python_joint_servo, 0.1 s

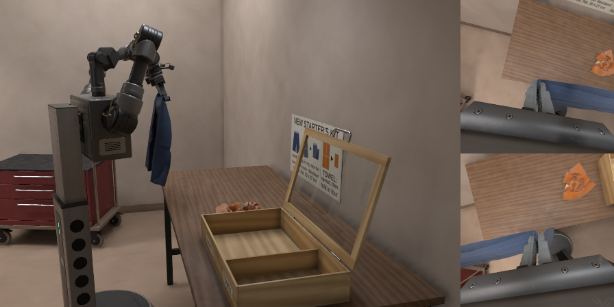R joints 156 -5 -101 100 -73 45 33, 395 17 538, 33 -11 -94, -33 -94 0, 6. L joints 152 46 -115 110 -77 29 135, 495 311 538, 40 -15 -90, -33 -94 1, 5. Torso joints 792. Base. Camera -490 -1960 717, 53 82 -22, 84 -54 -1
right.servo_j([2.717, -0.092, -1.766, 1.742, -1.270, 0.779, 0.578])
right.gripper.move(0.006)
left.servo_j([2.651, 0.811, -2.001, 1.923, -1.341, 0.509, 2.362])
left.gripper.move(0.005)
torso.move(0.792)
base.move(0.000, 0.000, 0.000)

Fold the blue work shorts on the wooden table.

right.servo_j([2.722, -0.092, -1.762, 1.745, -1.274, 0.788, 0.580])
right.gripper.move(0.004)
left.servo_j([2.657, 0.813, -1.999, 1.931, -1.346, 0.509, 2.365])
left.gripper.move(0.000)
